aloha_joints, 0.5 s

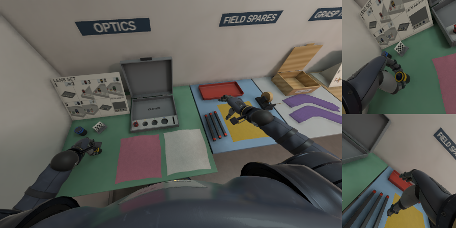R joints -30 59 8 120 28 -31 32, 458 -379 963, 34 3 -94, 93 10 34, 96, tips 15 -12 123, 21 106 124, 4 106 125, -13 107 122, -28 104 102. L joints -31 45 3 128 10 -65 54, 357 369 887, 0 0 -100, -92 -39 0, 27, tips 16 -25 124, 24 -66 125, 7 -67 125, -10 -40 60, -21 -40 54. Torso joints 810. Base. Head -9 57. Camera 119 -11 1508, 54 -9 -84, -16 -99 0
[-0.539, 0.782, 0.046, 2.235, 0.175, -1.140, 0.934, 0.28, 0.016, -0.025, 0.124, 0.024, -0.066, 0.125, 0.007, -0.067, 0.125, -0.010, -0.040, 0.060, -0.021, -0.040, 0.054, -0.521, 1.032, 0.145, 2.098, 0.483, -0.533, 0.562, 1.00, 0.015, -0.012, 0.123, 0.021, 0.106, 0.124, 0.004, 0.106, 0.125, -0.013, 0.107, 0.122, -0.028, 0.104, 0.102, 0.810, 0.000, 0.000, 0.000, -0.157, 0.993]

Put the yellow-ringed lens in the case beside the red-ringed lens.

[-0.151, 0.719, -0.264, 2.267, 0.172, -1.373, 0.840, 0.13, 0.019, -0.057, 0.111, 0.021, -0.049, 0.119, 0.005, -0.050, 0.118, -0.010, -0.042, 0.057, -0.021, -0.041, 0.052, -0.520, 1.031, 0.143, 2.095, 0.482, -0.530, 0.561, 1.00, 0.015, -0.012, 0.123, 0.021, 0.106, 0.124, 0.004, 0.106, 0.125, -0.013, 0.107, 0.122, -0.028, 0.104, 0.102, 0.811, 0.000, 0.000, 0.000, -0.157, 0.993]
